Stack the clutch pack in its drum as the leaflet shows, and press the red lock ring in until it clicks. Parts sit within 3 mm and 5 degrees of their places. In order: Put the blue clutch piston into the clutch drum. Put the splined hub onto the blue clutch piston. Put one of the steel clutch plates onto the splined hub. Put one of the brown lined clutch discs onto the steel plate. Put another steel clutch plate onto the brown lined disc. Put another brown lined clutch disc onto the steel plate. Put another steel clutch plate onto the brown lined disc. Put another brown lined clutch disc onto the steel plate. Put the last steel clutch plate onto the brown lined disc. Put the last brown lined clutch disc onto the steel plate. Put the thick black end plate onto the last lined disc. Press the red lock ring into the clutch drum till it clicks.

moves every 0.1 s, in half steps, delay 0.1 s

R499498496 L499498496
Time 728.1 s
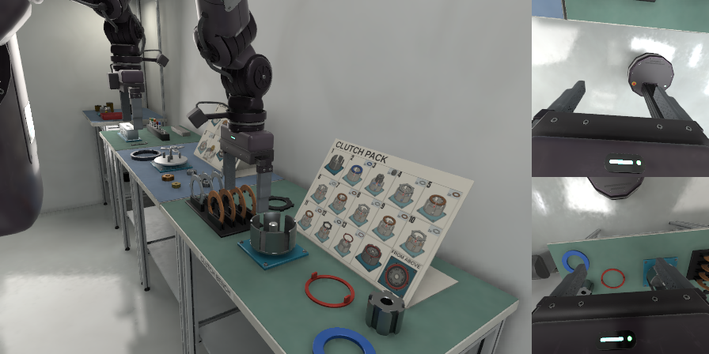C520 R493565397500600500447500585110e484450332 L420546465500600500553500415110e349457443

B503503500
B509512500
B518523501
B526534501
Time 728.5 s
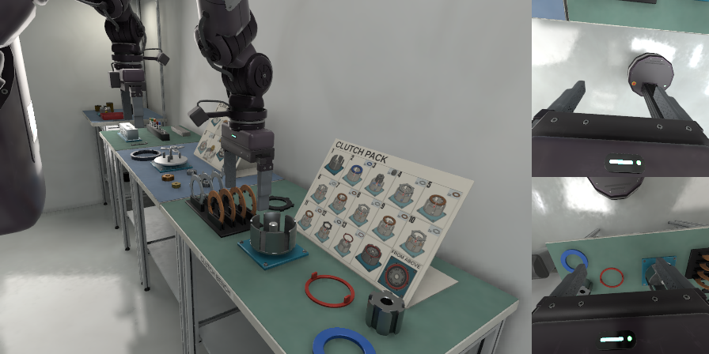C520 R494565399500600500447500585110e484450335 L420545467500600500553500415110e350457446

B532541501
B535545501
B536546502
B533543502
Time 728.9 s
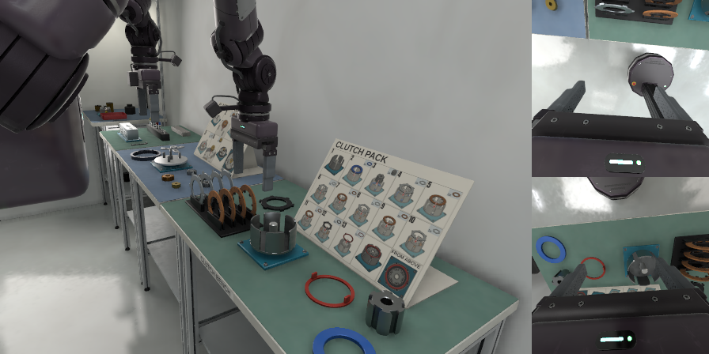C520 R496565426500600499446500584110e487450358 L422546494500600499553500416110e352457467

B528537501
R498496486 B522528500
B514518500
B505507501
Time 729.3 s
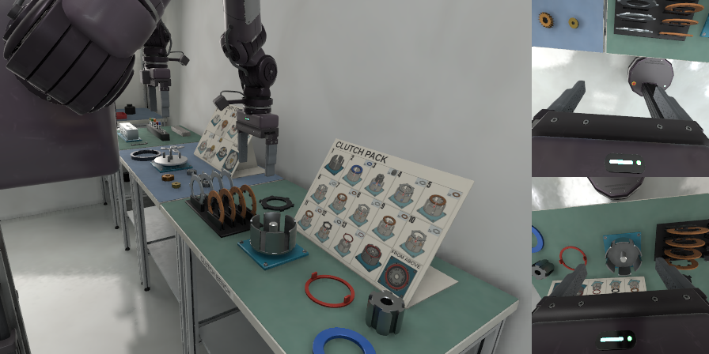C520 R497565445500600499446500584110e489449378 L423546513500600499554499416110e353457488

hold
hold
hold
hold
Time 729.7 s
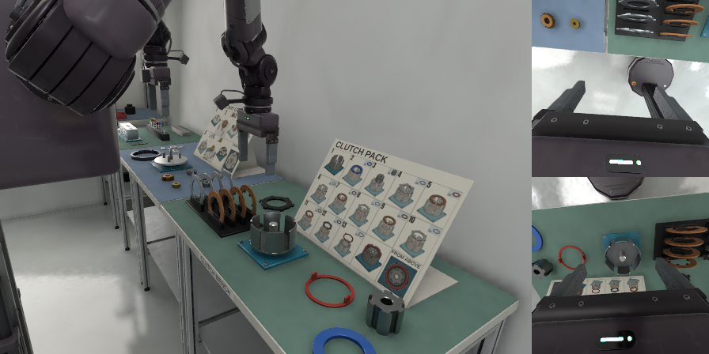C520 R497565444500600500446500584110e489449380 L423545511500600500554500416110e353457490

hold
hold
hold
hold
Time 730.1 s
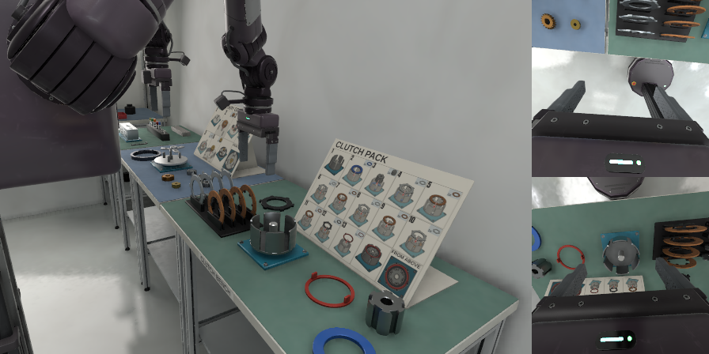C520 R497565446500600499446500584110e489450381 L423546514500600499554499416110e353457490

hold
R504504486500508500460
R512514478500516500460
R522526460500530500460 L500500500
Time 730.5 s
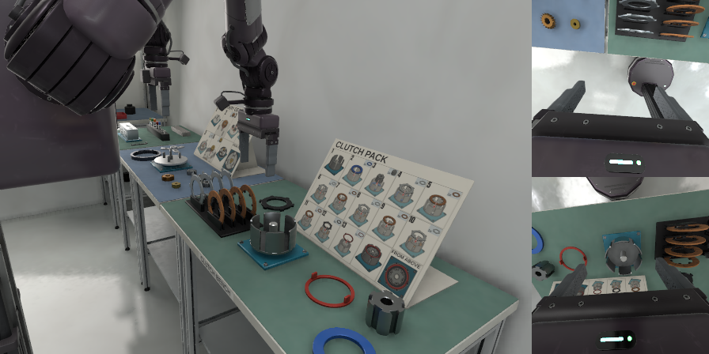C520 R498566444500600500450500586110e489450380 L423546513500600500554500416110e353457490

R533538442500544500500
R540548423502556499500
R545552413502564499460e580550439
R548554408500568500460e597578419
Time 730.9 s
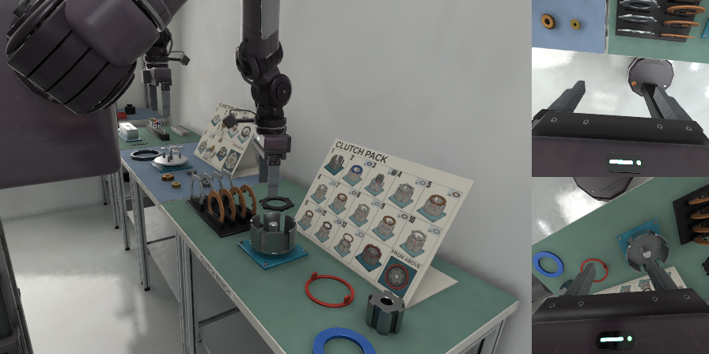C520 R506575430500600500484500599073e497453374 L423546513500600500554500416110e353457490

R548554408500568500463e587590407
R548548408499568498500e570594398
R550542408499568498500e551596391
R550540408500568500500e531596388
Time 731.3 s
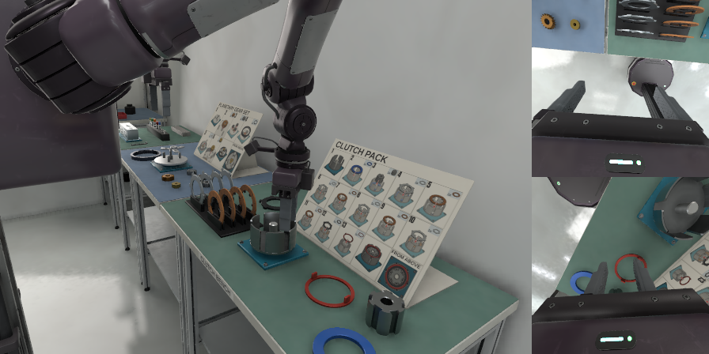C520 R517587410500600500537500593034e516472352 L423546513500600500554500416110e353457490

R549540406500568500500e514594392
R549546406499566498500e499584406
R548552408499566498500e488566418
R547556413500568500500e482558432
